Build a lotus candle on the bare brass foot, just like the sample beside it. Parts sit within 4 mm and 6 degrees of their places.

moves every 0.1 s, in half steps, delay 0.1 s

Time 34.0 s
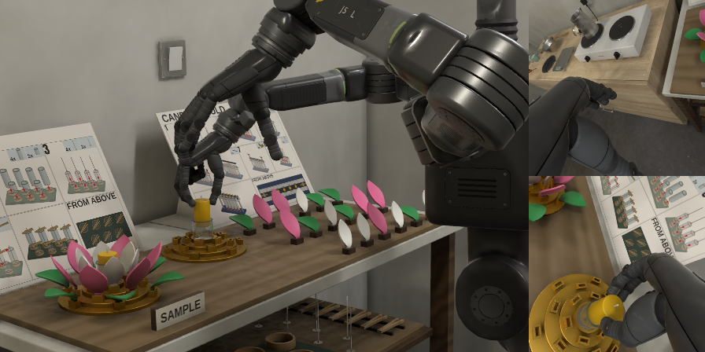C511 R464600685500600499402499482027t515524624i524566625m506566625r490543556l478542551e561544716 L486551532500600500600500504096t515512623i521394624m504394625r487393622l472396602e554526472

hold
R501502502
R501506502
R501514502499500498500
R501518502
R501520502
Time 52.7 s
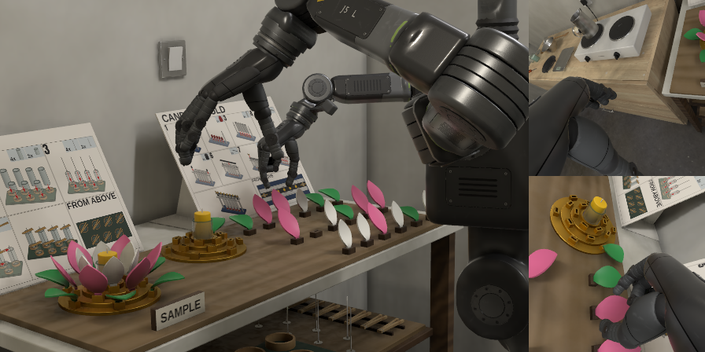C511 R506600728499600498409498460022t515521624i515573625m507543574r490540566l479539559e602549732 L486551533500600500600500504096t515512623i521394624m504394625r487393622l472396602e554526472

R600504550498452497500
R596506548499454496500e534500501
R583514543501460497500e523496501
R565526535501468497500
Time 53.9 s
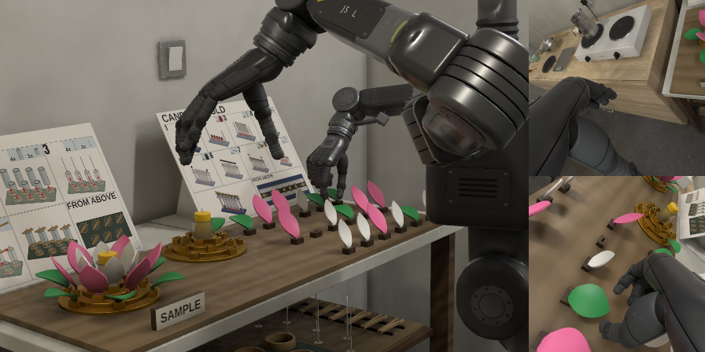C511 R535612742502600498436500423023t515520624i515574625m507543575r490540566l479539560e614553732 L486551533500600500600500504096t515512623i521394624m504394625r487393622l472396602e554526472

hold
hold
hold
R497500499
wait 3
R499502498
R499506498
R499514498501500502500
R500520500
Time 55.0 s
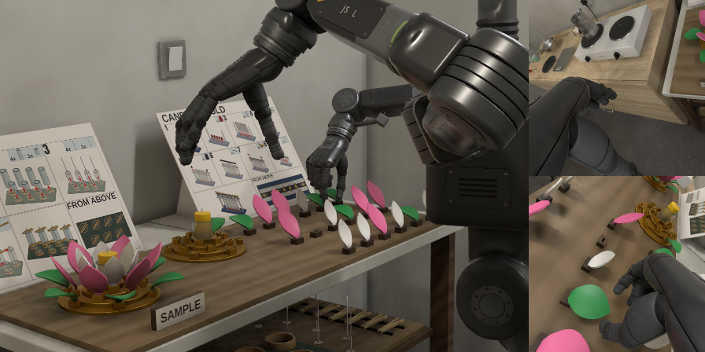C511 R534613742503600498436500423023t515520624i515574625m507543575r490540566l479539560e614554732 L486551533500600500600500504096t515512623i521394624m504394625r487393622l472396602e554526472

R500526500
R500528500
R504526495
R507522493
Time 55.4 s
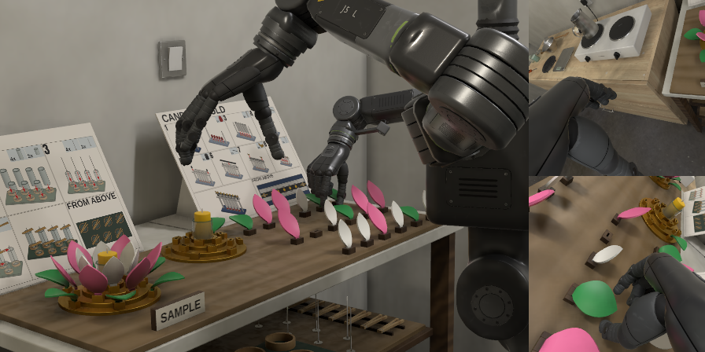C511 R535618742502600498436500423023t515520624i515574625m507543575r490540566l479539560e614555732 L487551533500600500600500504096t515512623i521394624m504394625r487393622l472396602e554526472

R512516489
R517510486
R517506486
R514502488
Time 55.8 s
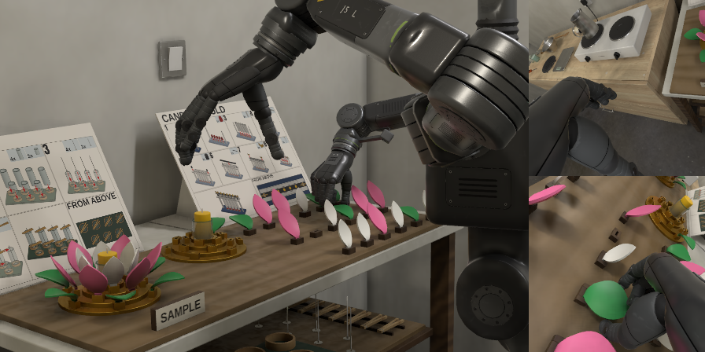C511 R537622740502600499436500423023t515520624i515574625m507543575r490540566l479539560e617556731 L486551533500600500600500504096t515512623i521394624m504394625r487393622l472396602e554526472

hold
R501500497
hold
Rt500505500i500497500
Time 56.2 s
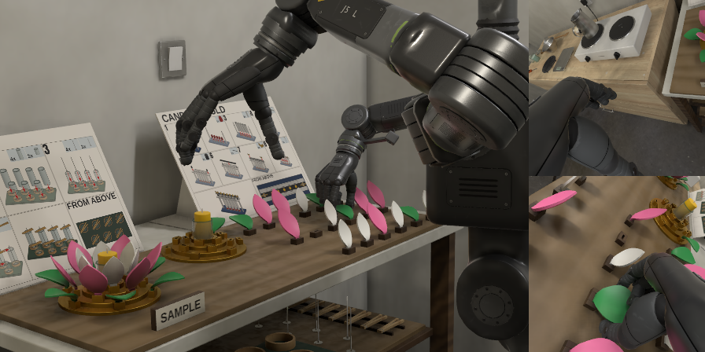C511 R539622738502600499436500423023t515520624i515574625m507543575r490540566l479539560e619556731 L487551533500600500600500504096t515512623i521394624m504394625r487393622l472396602e554526472

hold
Rt500505500i500496501
Rt500499500
Rt500499500i500496500
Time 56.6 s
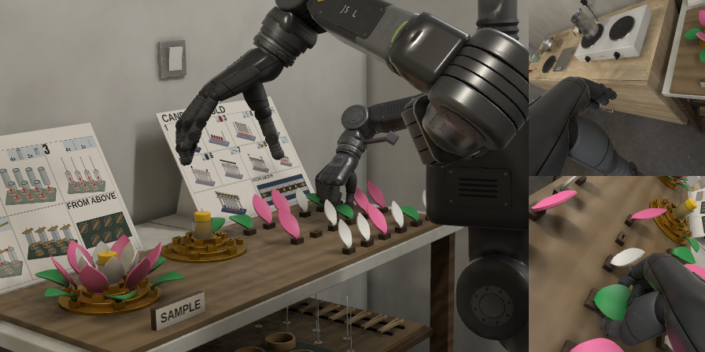C511 R539622738502600499436500423018t515524625i515571626m507543575r490540566l479539560e619556731 L487551533500600500600500504096t515512623i521394624m504394625r487393622l472396602e554526472

Rt500504499i500496499m500500499r500500499l500500499
Rt500510498i500494498m500500497r500500497l500500497
hold
R498498501m500500497r500500497l501500497
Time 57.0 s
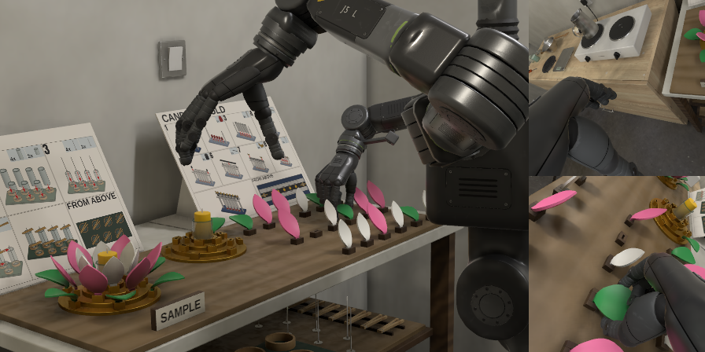C511 R539622738502600499436500423015t515526624i515568625m507543573r490540564l479539558e619556731 L487551533500600500600500504096t515512623i521394624m504394625r487393622l472396602e554526472

R498496501i501495499m500500497r500500497
R498490501m500500497r500500497l501501498
R498486501t501505499m500500497r500500497l500500498
R498480501
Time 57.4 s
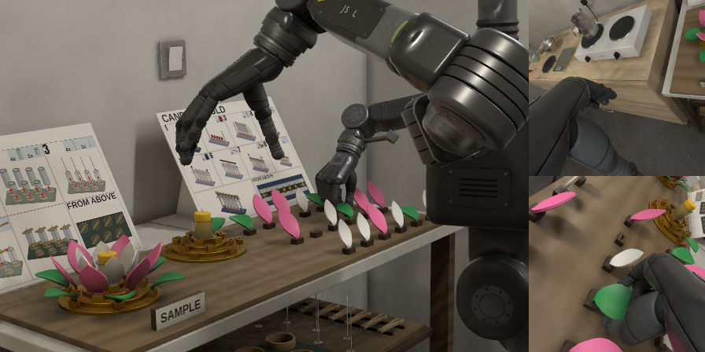C511 R539621738502600499436500423014t515527624i516569625m507543569r490540561l479540555e619556731 L487551533500600500600500504096t515512623i521394624m504394625r487393622l472396602e554526472

R497472499m500500497r500501498l500501498
R497462499
R497452499
R498444501m500501499r500501499l500501499e506478501
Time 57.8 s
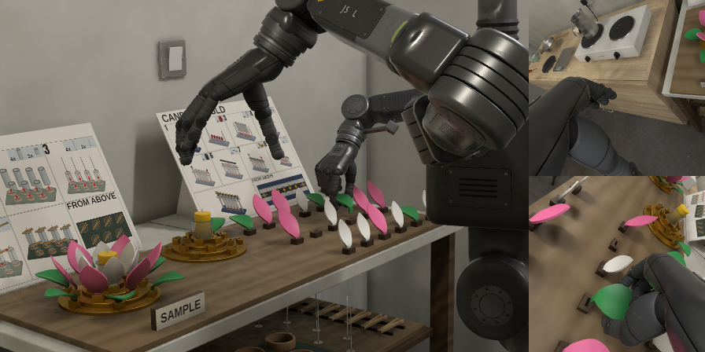C511 R539615738502600499436500423014t515527624i516568625m507543566r490541559l479541553e620554731 L487551533500600500600500504096t515512623i521394624m504394625r487393622l472396602e554526472

R500442500
R500444500
R498452501
R497468499
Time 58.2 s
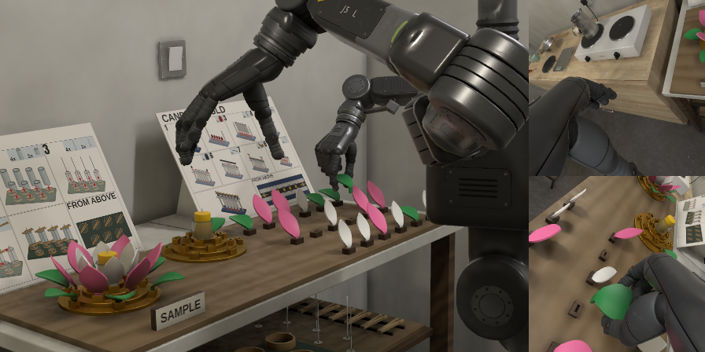C511 R539603738502600499436500423014t515527624i516568625m507544565r490542558l478541552e621550731 L487551533500600500600500504096t515512623i521394624m504394625r487393622l472396602e554526472

R497484499
hold
hold
hold
R492498496500506500500
